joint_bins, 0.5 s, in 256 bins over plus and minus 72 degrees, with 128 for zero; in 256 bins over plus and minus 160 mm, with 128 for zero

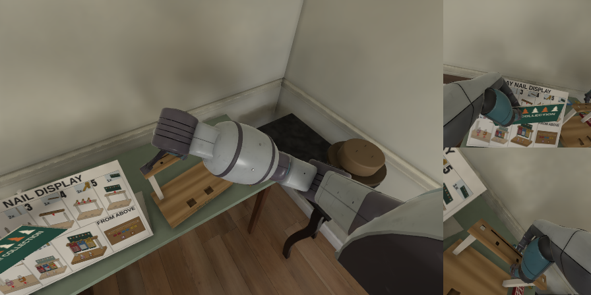R joints 49 28 -49 128 11 -104 33, 579 -59 1002, 12 -26 -96, 96 28 4, 16, tips 21 34 153, 23 85 154, 9 56 79. L joints -27 40 45 137 79 -56 38, 405 393 1060, 23 -70 -68, -95 -31 1, 0, tips 22 -51 153, 25 -69 154, 9 -56 79. Torso joints 537. Base. Camera 139 -30 1511, 60 -25 -76, -38 -92 0

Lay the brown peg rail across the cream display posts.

128 128 128 128 128 128 128 43 128 118 130 127 137 130 128 128 128 128 128 128 128 128 128 128 0 128 128 128 128 128 128 128 128 128 128 128 128 128
